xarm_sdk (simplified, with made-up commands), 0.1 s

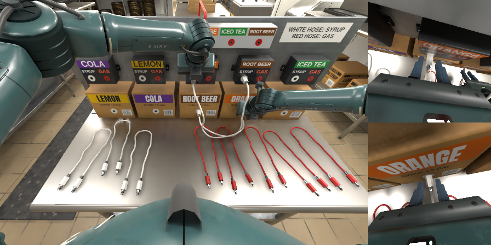R 617 -266 59, 59 0 -81, 0 -100 0, 30. L 620 -37 233, 56 0 -83, -1 -100 0, 30. Base. Head 0 46. Camera 110 0 521, 70 0 -72, 0 -100 0
right.set_servo_cartesian([617.5, -266.0, 58.8, 179.7, -36.2, 0.2])
right.set_gripper_position(233)
left.set_servo_cartesian([619.9, -36.9, 232.7, -179.9, -34.3, -0.6])
left.set_gripper_position(233)
base.move(0.0, 0.0, 0.0)
head.move(-0.1, 45.8)

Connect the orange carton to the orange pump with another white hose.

right.set_servo_cartesian([594.5, -270.8, 83.8, 179.7, -36.2, -0.8])
left.set_servo_cartesian([602.0, -31.9, 256.8, -179.9, -33.8, -0.1])
head.move(-0.2, 45.7)
